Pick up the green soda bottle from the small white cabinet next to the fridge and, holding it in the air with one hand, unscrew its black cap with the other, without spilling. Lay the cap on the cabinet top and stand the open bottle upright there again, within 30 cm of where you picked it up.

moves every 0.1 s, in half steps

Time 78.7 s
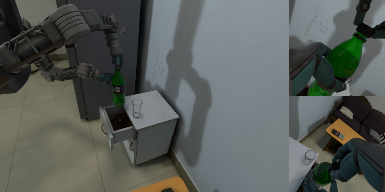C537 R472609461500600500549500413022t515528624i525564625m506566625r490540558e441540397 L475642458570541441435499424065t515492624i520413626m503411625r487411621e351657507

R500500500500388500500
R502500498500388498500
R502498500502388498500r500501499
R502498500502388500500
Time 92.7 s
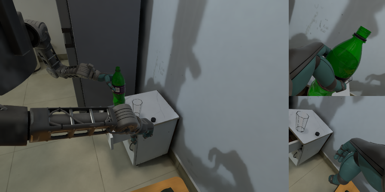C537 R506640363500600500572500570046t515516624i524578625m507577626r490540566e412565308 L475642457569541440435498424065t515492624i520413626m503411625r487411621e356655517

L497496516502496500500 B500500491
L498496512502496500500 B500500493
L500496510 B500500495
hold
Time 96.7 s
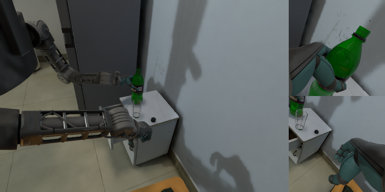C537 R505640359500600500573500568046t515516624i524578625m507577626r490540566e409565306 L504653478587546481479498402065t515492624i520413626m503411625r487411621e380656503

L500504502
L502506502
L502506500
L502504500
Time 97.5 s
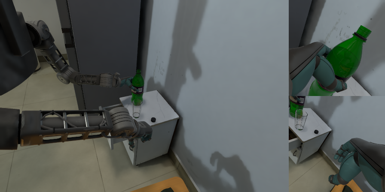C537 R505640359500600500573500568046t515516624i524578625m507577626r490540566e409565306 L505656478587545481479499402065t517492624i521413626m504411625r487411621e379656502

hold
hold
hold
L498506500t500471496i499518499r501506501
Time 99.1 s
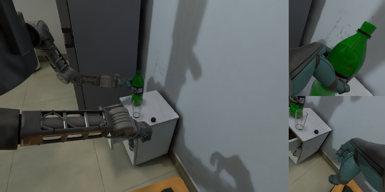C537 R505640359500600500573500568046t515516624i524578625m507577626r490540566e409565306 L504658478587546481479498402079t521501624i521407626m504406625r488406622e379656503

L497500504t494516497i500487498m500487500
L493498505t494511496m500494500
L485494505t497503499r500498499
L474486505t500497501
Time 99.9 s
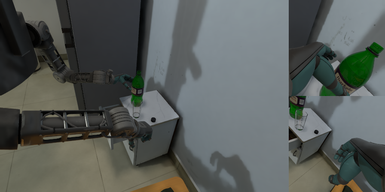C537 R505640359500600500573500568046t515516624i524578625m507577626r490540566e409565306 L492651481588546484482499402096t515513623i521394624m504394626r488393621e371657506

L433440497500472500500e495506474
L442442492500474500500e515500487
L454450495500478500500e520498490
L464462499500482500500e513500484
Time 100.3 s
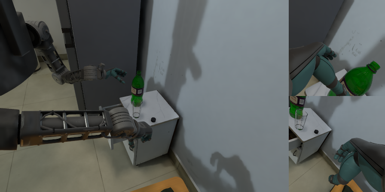C537 R505640359500600500573500568046t515516624i524578625m507577626r490540566e409565306 L480639480589545500501499400096t515512623i521394624m504394626r488393621e371658502

L480478498500490500500
L493492496500496500500
hold
hold
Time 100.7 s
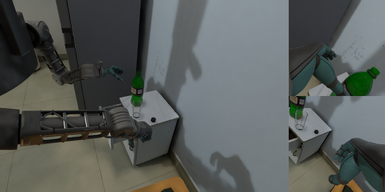C537 R505640359500600500573500568046t515516624i524578625m507577626r490540566e409565306 L477636480589546504505499400096t515512623i521394624m504394626r488393621e372658500

hold
hold
L500502500
hold
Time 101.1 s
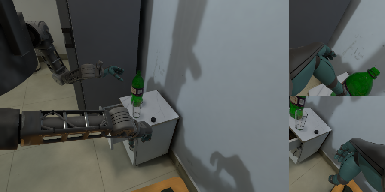C537 R505640359500600500573500568046t515516624i524578625m507577626r490540566e409565306 L477636480589545504505499400096t515512623i521394624m504394626r488393621e372658500

L498502500
hold
L500500500
hold
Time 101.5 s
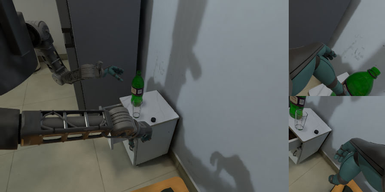C537 R505640359500600500573500568046t515516624i524578625m507577626r490540566e409565306 L477636480589545504505499400096t515512623i521394624m504394626r488393621e372658500

hold
hold
hold
hold
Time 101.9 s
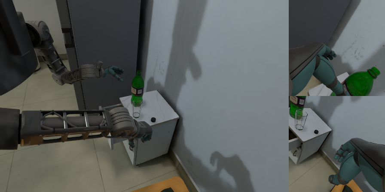C537 R505640359500600500573500568046t515516624i524578625m507577626r490540566e409565306 L477636480589545504505499400096t515512623i521394624m504394626r488393621e372658500

hold
hold
hold
hold
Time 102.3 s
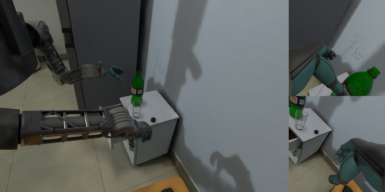C537 R505640359500600500573500568046t515516624i524578625m507577626r490540566e409565306 L477636480589545504505499400096t515512623i521394624m504394626r488393621e372658500

hold
hold
hold
hold
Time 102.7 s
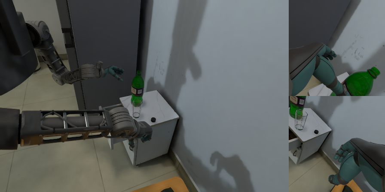C537 R505640359500600500573500568046t515516624i524578625m507577626r490540566e409565306 L477636480589545504505499400096t515512623i521394624m504394626r488393621e372658500

hold
hold
hold
hold
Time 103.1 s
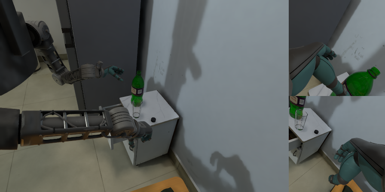C537 R505640359500600500573500568046t515516624i524578625m507577626r490540566e409565306 L477636480589545504505499400096t515512623i521394624m504394626r488393621e372658500

done
